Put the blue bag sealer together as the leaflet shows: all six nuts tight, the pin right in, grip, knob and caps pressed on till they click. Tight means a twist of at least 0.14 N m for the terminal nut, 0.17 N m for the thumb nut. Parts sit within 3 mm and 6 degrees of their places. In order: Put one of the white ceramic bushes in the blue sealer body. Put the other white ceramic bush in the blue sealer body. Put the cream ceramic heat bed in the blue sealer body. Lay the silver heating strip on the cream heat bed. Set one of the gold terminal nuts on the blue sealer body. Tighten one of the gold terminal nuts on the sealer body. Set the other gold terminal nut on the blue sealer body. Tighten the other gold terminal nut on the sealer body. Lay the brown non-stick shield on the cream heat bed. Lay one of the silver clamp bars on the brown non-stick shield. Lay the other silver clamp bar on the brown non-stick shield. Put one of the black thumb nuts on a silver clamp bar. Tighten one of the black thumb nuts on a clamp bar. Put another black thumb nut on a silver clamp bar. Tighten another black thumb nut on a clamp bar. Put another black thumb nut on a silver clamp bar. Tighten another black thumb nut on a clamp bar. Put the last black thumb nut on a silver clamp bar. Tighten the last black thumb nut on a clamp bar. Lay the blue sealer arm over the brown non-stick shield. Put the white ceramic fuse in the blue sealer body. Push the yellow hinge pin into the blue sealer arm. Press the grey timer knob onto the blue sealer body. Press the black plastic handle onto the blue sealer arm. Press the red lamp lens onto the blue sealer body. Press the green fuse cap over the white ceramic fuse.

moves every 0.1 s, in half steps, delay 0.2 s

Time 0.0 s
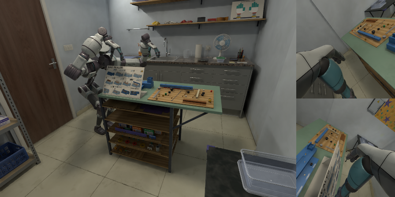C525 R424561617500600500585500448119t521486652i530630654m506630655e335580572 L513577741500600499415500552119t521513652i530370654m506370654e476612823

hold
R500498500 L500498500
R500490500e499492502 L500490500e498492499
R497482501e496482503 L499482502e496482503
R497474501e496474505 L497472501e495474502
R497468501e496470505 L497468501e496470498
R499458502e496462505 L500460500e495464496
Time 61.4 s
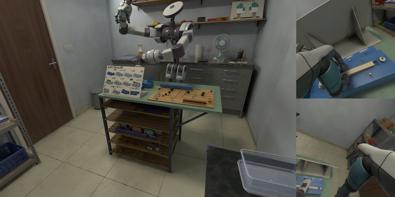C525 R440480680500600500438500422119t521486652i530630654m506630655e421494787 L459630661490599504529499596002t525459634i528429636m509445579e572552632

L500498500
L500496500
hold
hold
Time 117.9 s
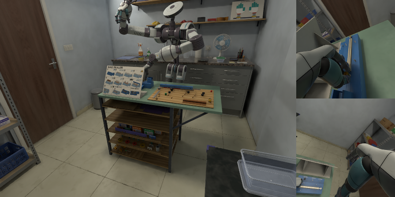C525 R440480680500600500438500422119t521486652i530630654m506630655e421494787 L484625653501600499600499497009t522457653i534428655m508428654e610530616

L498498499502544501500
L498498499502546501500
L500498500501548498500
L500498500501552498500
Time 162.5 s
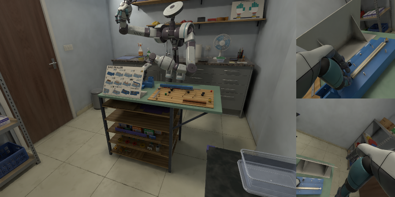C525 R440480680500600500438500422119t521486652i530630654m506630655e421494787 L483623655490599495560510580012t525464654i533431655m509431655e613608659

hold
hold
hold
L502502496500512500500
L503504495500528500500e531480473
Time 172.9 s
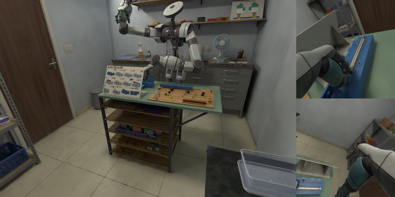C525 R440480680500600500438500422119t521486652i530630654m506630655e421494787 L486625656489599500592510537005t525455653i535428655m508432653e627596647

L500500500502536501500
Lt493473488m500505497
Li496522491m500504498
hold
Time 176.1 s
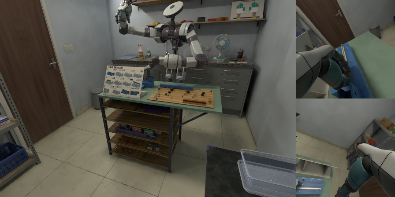C525 R440480680500600500438500422119t521486652i530630654m506630655e421494787 L486624655491599507596511476020t521463654i534422655m509422655e628579634

L501500507500454500500
L502496505500442500500
L501498507498436499500
L500500504497432501500
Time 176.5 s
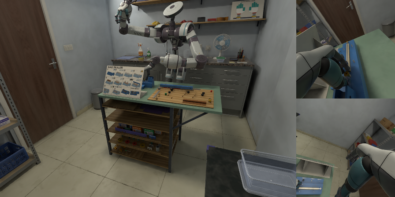C525 R440480680500600500438500422119t521486652i530630654m506630655e421494787 L486624656490599506600510501019t521461653i534422655m509422655e630582636

L497502505497426501500
L497504505497422501500
L497502505496426500500e446560556
L498502504496436498500
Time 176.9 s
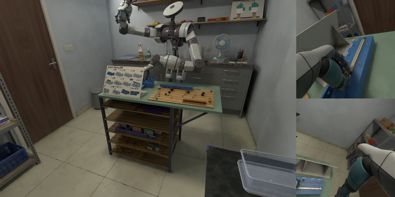C525 R440480680500600500438500422119t521486652i530630654m506630655e421494787 L486624656489599501586509550019t521461653i534422655m509422655e628594645

L498500504496462498500
L499502502496486498500
hold
hold
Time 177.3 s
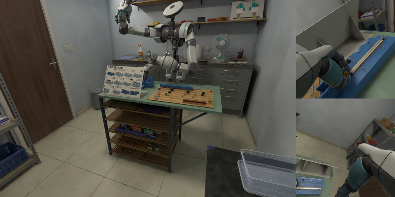C525 R440480680500600500438500422119t521486652i530630654m506630655e421494787 L486625656489599496562510578019t521461653i534422655m509422655e618604655

Lt500498500i500502500m500502500
L499500502t500494500i500506500m500505500
Lm500505500
Lt500494500i500501500m500505500
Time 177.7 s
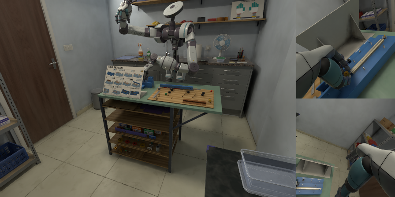C525 R440480680500600500438500422119t521486652i530630654m506630655e421494787 L486625656490599495562510578017t521460654i534423655m509423655e618604655

Lt501494498i499504498m500503498
Lt502482494i498510497m500508496
Lt503473489i497515495m499513493
hold
L500500500500502500500t503473490i498515495m499514494
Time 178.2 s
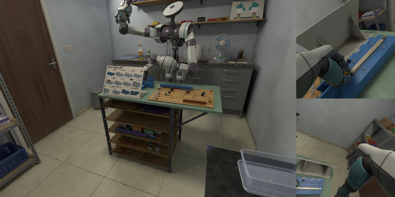C525 R440480680500600500438500422119t521486652i530630654m506630655e421494787 L486625657490599495562510578009t522456653i534426655m509426654e618605655

L501500498500514500500t503473489
L501500498500532500500
L500498496500552500500t502471487i496514494m500514493
L501498494502566501500m500515493e551442445
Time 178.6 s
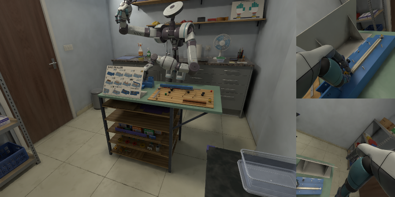C525 R440480680500600500438500422119t521486652i530630654m506630655e421494787 L486625657490599495567510573007t522455653i535428655m508427654e619604655

L501498494502570501500i496515494
L499498497502570501500m499512495
L498500499504566502500
L497500501504556502500t496472488i496518493m499509496
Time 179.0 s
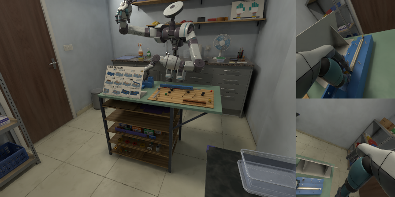C525 R440480680500600500438500422119t521486652i530630654m506630655e421494787 L487625656490599500593510535006t526454653i535426655m509431653e628593645

L499498502504534502500
Lt493472489i496519493m501506497
L498498504502504501500
Lt492473488m501505497
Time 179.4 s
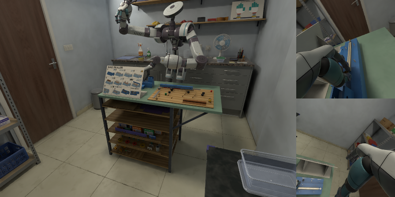C525 R440480680500600500438500422119t521486652i530630654m506630655e421494787 L487625655490599504599510504003t528453652i534426655m507433652e631584637

hold
L497498505500504500500t491473488i496520492
L497498505500522500500
L496498503501542498500t489473488
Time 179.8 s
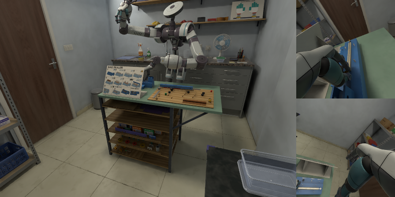C525 R440480680500600500438500422119t521486652i530630654m506630655e421494787 L487625655490599505599510503004t529453653i534425655m508433652e631583637

L496498503501552498500
L497498505502552501500
L497498505502534501500t488473488m500504498
hold
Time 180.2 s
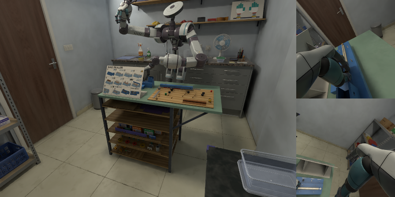C525 R440480680500600500438500422119t521486652i530630654m506630655e421494787 L486625655492599507596510475003t529453653i534425655m508433652e628578633

Lt486473488m501503499
L499498506
L499500502500500500500
hold
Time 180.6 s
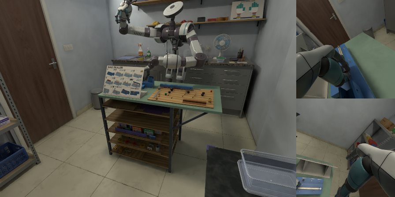C525 R440480680500600500438500422119t521486652i530630654m506630655e421494787 L486625655492599508593510466003t528453653i534425655m507434652e626576632

Lt503476490i496524491m500504498
Lt516483494i497519494m499512494
hold
Lt514490497i497513495
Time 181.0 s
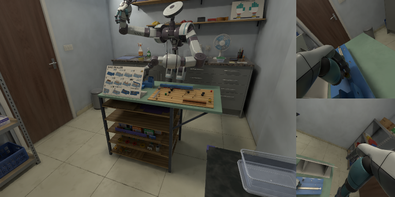C525 R439480681500600500438500422119t521486652i530630654m506630655e421494788 L485625656492599508593510466000t510435644i534431654m509428655e626576632

Lt513490496i496514494m498515493
Li496515494
Lt512492496i496515494m498515493
Lt509503500i498508497m499508496
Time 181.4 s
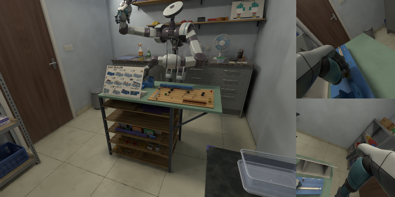C525 R440480680500600500438500422119t521486652i530630654m506630655e421494787 L485624655492599508593511466000t511434645i534431655m509428656e626576632

Lt510520505i499498499m500498499
Lt508529506i500492500m500492500
Lt508529507i500492500m500492501
L510506503t508526508i500495500m500495501
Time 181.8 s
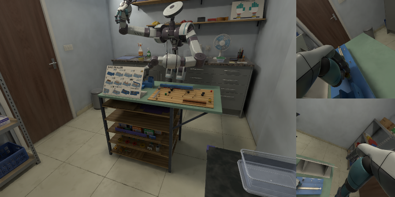C525 R440480680500600500438500422119t521486652i530630654m506630655e421494787 L485624655492599508593511466000t512439644i533428655m509426656e626576632

Lt508513505i500497500m500499500
Lt505508504i501500500m500501499
Lt502500501i500501500
Lt498495499m500501499
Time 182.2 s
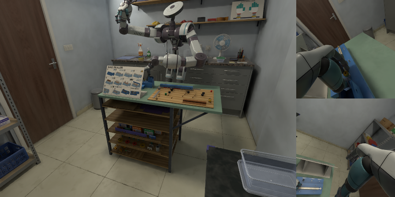C525 R440480680500600500438500422119t521486652i530630654m506630655e421494787 L487625655492599508593510466028t523469653i534421655m508420656e626576632

Lt497494499
Lt498495499m500501499
Lt499496500
Lt499502501i500496500m501496500
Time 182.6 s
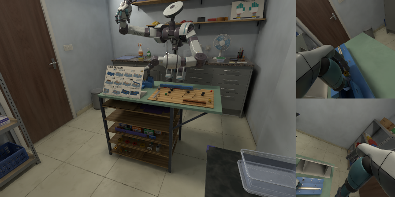C525 R440480680500600500438500422119t521486652i530630654m506630655e421494787 L486625655492599508593510466023t522465653i534422655m508421655e626576632

Lt500507501i500492500m501492500
Lt500508500
hold
Lt499504500
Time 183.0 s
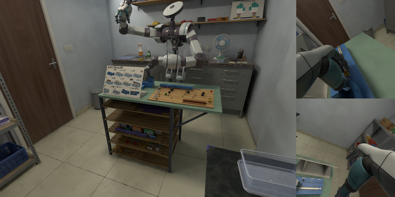C525 R440480680500600500438500422119t521486652i530630654m506630655e421494787 L486625655492599508593510466030t522467654i534416655m509416655e626576632

hold
L500494500t499502500
L499478502500502500500
L504456502
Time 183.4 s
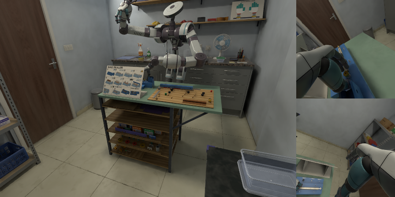C525 R440480680500600500438500422119t521486652i530630654m506630655e421494787 L486625655492599508594510466037t522471653i534414655m509414655e626576632

L514432498500502500500
L537428493500504500500t500499500
L572448484499506497500
L600476478497508496500
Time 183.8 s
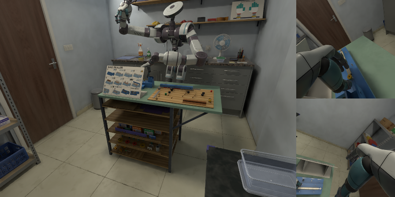C525 R440480680500600500438500422119t521486652i530630654m506630655e421494787 L489614655492599508593510465038t521472653i534414655m509413655e627573630

L613496475497508496500t500499500
L615506474497508496500e604462506
L615508474497508496500e604458511
L613508473498508495500e601458516
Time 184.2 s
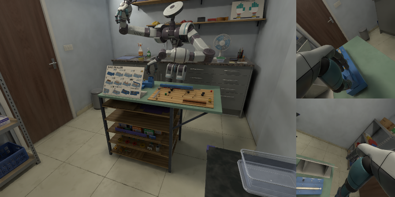C525 R440480680500600500438500422119t521486652i530630654m506630655e421494787 L509609651494600505591508460037t521471653i534414655m509413655e644566629

L615510474498508495500e599456522
L615510474498508495500e597452525
L615510474498508495500e593448528
L615514474497508496500
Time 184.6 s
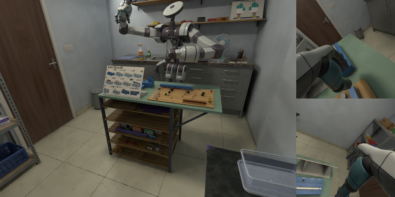C525 R440480680500600500438500422119t521486652i530630654m506630655e421494787 L534611645496600503589505454037t521471653i534414655m509413655e667557632

L613524475497508496500
L599540480498508495500
L570560485498506495500
L540570491
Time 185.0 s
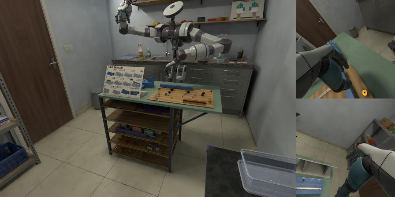C525 R440480680500600500438500422119t521486652i530630654m506630655e421494787 L558614639499600501586502449037t521471653i534414655m509413655e686545639

L516558495
L504536497
L500516500
hold
